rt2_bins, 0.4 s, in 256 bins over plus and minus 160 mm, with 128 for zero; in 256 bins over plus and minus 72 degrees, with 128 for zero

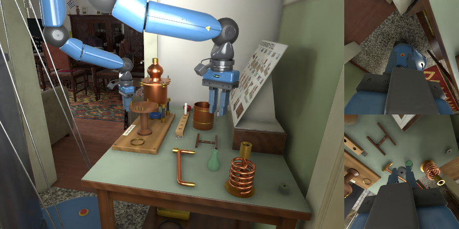R 655 -157 948, 1 0 -100, 74 -68 1, 24. L 308 344 780, 0 0 -100, 50 -87 0, 27. Base. Camera 473 -802 1176, 6 93 -35, 100 -6 2

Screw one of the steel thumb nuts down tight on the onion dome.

0 130 128 193 126 118 151 255 128 128 128 128 128 128 181 128 128 128
